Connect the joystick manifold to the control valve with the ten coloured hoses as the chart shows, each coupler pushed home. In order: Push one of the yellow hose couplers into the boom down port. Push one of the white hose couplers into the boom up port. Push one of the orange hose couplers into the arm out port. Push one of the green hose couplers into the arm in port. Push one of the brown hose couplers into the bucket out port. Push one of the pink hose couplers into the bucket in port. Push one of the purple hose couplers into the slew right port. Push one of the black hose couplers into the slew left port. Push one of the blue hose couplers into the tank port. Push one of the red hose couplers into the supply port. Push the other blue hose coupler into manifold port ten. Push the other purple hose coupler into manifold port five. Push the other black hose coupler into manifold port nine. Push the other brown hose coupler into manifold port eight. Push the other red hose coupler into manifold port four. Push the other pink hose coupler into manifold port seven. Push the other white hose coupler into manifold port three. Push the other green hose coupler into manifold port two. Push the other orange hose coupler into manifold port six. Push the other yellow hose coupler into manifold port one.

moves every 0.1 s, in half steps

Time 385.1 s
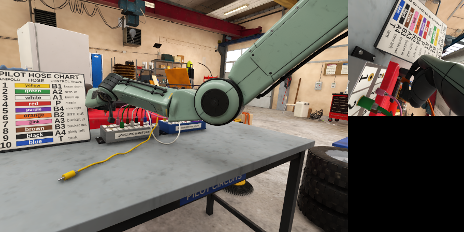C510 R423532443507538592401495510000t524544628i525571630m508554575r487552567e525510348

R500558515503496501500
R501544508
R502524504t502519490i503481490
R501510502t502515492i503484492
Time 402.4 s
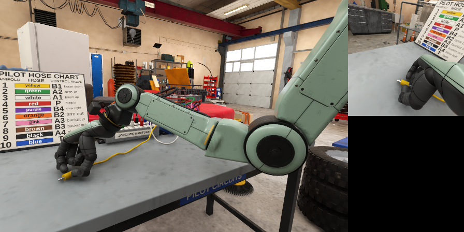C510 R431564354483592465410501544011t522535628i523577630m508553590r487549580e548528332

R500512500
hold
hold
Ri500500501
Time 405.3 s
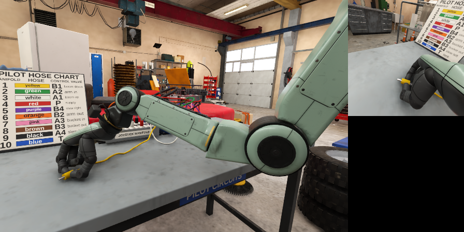C510 R431564354483592465410500544001t522541627i525569630m508554576r487552567e548529332

R500468511506500500500t503514493i503486492m500501499
R499452522516498496500t502510496i502490495m500501498r500500499
R498444542528496490500t502509496i502491495m500500499
R497442564542496487500t502512495i501489494
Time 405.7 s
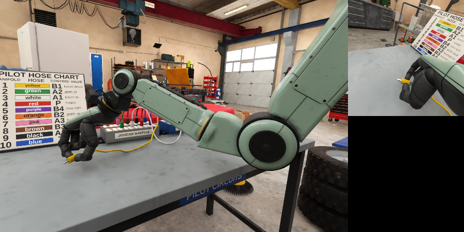C510 R431554362488597480409497542002t522541628i525569630m508555574r487552566e544527333

R496442582554494484500t502514493i502487492m500499501r500500501
R496446593563494480500t503516492i503485491
R497450597567494478500t503518491i503483490
R495452597567494478500t503520489i504481488
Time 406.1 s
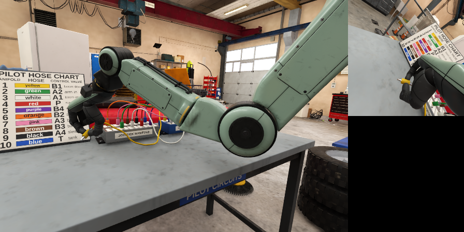C510 R431542385502596526407493535001t522541627i525568630m508554575r487552567e535521335

R495452597567494478500i504481489
R498454598568494480500t503521489i504480488
R499456600568492480500
R499458600568492480500
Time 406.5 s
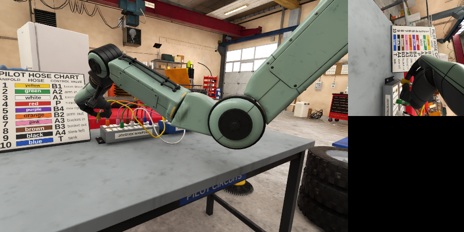C510 R431531409513571569404492527001t522541628i525568630m508554575r487552567e530518336

R499472596561494481500
R500490587554496484500
R501516569541496489500
R504540550526496494500
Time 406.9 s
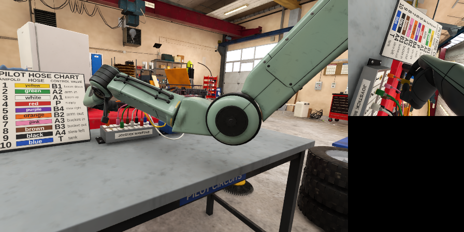C510 R432529427518542589403494522001t522541628i525568630m508554575r487552567e530517338

R504554531514496496500
R503554516
R502542510
R502526506
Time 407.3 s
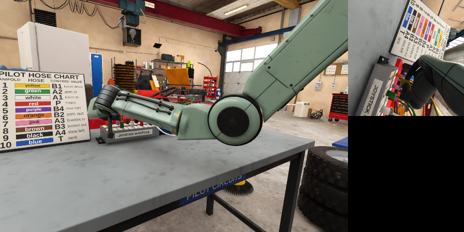C510 R432539431517538591402494521001t522541628i525568630m508554575r487552567e531518340

R501512502t504520490i504482490
Rt503516493i503485493
Rt503512495i502489495m500501499r500500499
Rt502510496i502491495
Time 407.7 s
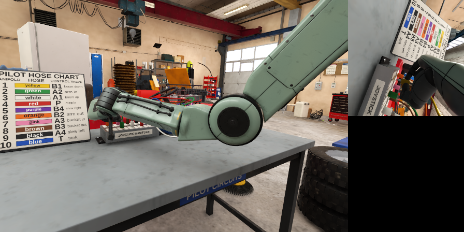C510 R432540431517538591402494520002t523541628i524569631m508554575r487552567e531518340

Ri502490495m500501500
Rm500500501r500500501
hold
hold
R499506498
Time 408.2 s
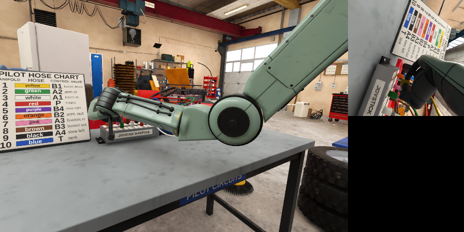C510 R432540431517538591402494520002t523540628i525569631m508555575r487552567e531518340

R501512497
R501514497
R499518498
R499516498
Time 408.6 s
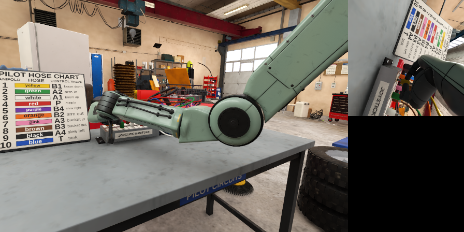C510 R432543431517538591402494520002t522541628i525569631m508555575r487552567e531518339

R500510500
Rt503512494i502488493
Rt503515493i503486492
Rt503517492i503484490
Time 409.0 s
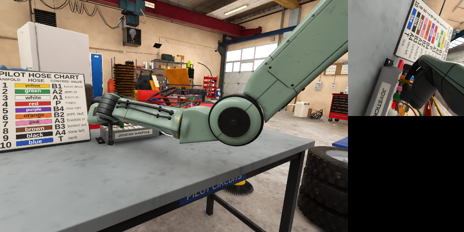C510 R432544430516538591402494520002t522541628i525569631m508555575r487552567e531518339

Rt504519491i504482489
Rt504520489i501480487
Rt504521488i501479486
R503508501501500502500t505522487
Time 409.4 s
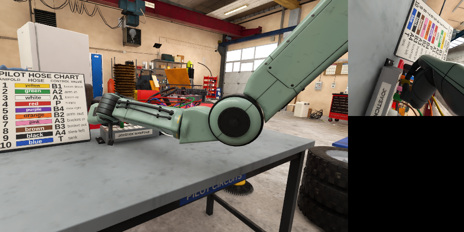C510 R432544430516538591402494520001t522541628i525568630m508555575r487552567e531518339

R503516503500500504500i504479486
R506520504500500506500t505523487
R505520502501500508500
R503522503501500508500
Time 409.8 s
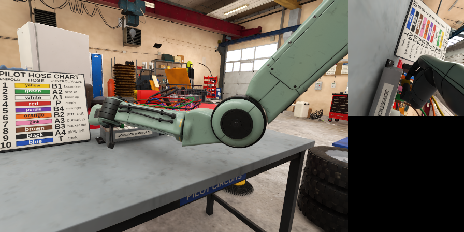C510 R432545431514538591403488520001t521542628i524568630m508555575r487552567e533519339

R503524503501500508500
R503526503500500506500
R504528505502502504500t506522488i505478487
R504528505
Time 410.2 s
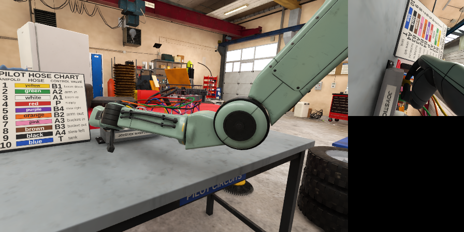C510 R432547431512537592404482520001t520542628i524568630m508555575r487552567e533519339

R503526503500500500500
R506526504
hold
hold
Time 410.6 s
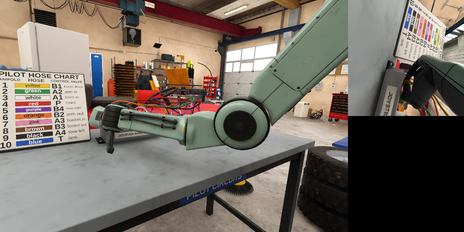C510 R432547431512537592404481520001t519542628i524569630m508555575r487552567e534519339

R504520505498500494500
R504516505498500490500
R502508504499502487500
R502500504497502484500
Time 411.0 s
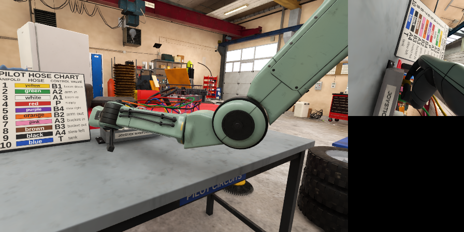C510 R432547431514538592403486520001t520542628i524568630m508555575r487552567e533519339

R502496504498500486500
R502494504498500490500
R501494502
hold
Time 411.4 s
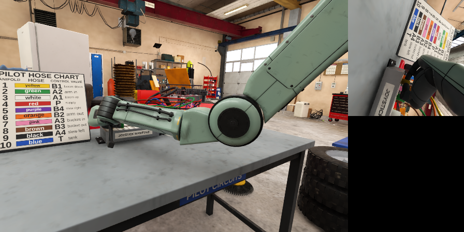C510 R432546431517538591402494520001t522541628i525568630m508555575r487552567e531518339

hold
Rt501512494i502488494
Rt499500500i500499500
Rt500499500i500501500
hold
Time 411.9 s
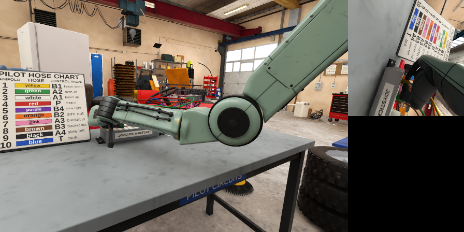C510 R432546431517538591402494521004t522539629i524569631m508555575r487552567e531518339

Rt500500499
Rt500500499i500500499
Rt499496499i499504499m500500501r500500501
Rt500493501i499509500m500499506r500498505
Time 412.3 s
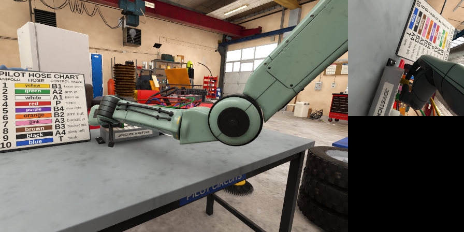C510 R432546431517538591402494521008t522537628i524572630m508555576r487552568e531518340

Rt500493501i499509500m500497509r500499506
Rt500498501i499504501m500498509r500499506
R500500500t500502500m499500507r500499506
Rt500503500i500498500m499500505r500498505
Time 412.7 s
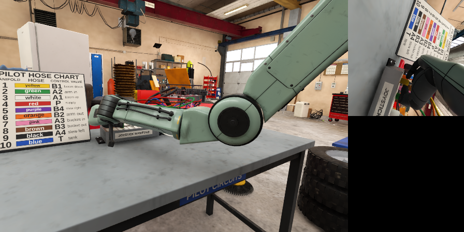C510 R432545431517538591402494521013t522533629i523579631m508552587r487550576e531518340

Rr500498504
Rm500500502r500499503
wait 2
R500496494t500496500i499504500
R498488486t500492501i499508500
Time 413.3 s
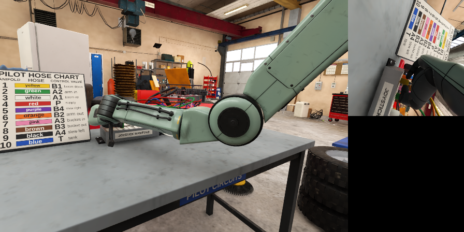C510 R432545431517538591402494521012t522534629i523578630m508552589r487549580e531518339

R498476470t500489501i499510500
R500464454497502503500t499489504i498511504
R510456435492506506500
R524454423485508511500
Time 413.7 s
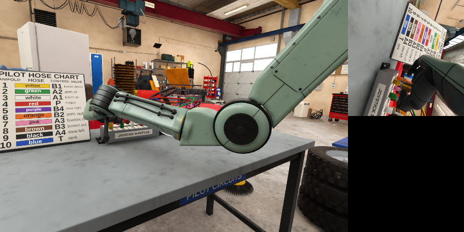C510 R433538421517541589403493522031t521522632i521591634m508552589r487549580e533520335

R541464418477514518500
R558474421469518524500
R573482432461522527500
R583490445459524530500
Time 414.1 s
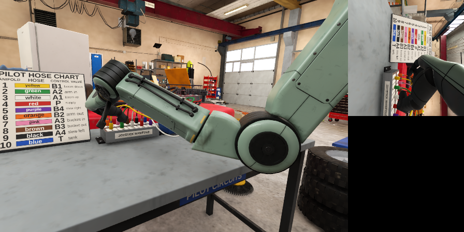C510 R445533403517563575408482536033t521520633i521592634m508552589r487549580e542527328

R589494454455526532500
R591498459455528532500
R593500463455526532500
R595502469457526531500
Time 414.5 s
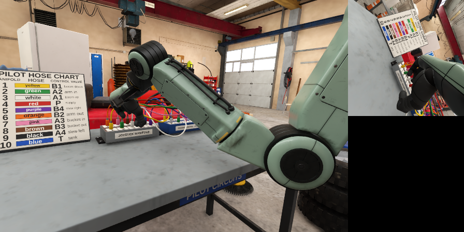C510 R465533392508588547423476559033t521520633i521592634m508552589r487549580e556532326

R599504487458524529500
R602506505463522524500
R601510523468518522500
R596512533471516519500
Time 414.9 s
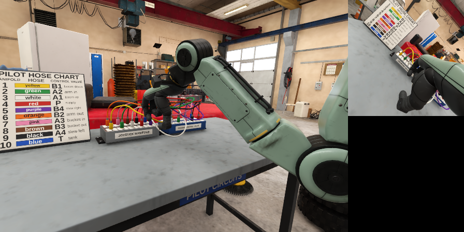C510 R486535390494598521437480575033t521520633i521592634m508552589r487549580e571536324

R591512535475514517500
R586512533478514516500
R581512533479512513500
R579510532479512513500
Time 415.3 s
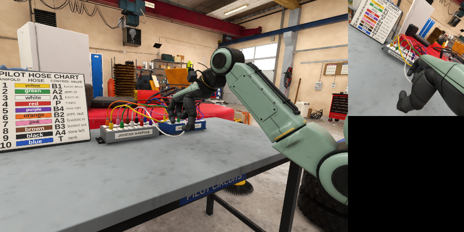C510 R505537397482598504447487584033t521520633i521592634m508552589r487549580e581537321

R579510532480512515500
R579512532482512514500
R576512531481512512500
R573510528481510512500
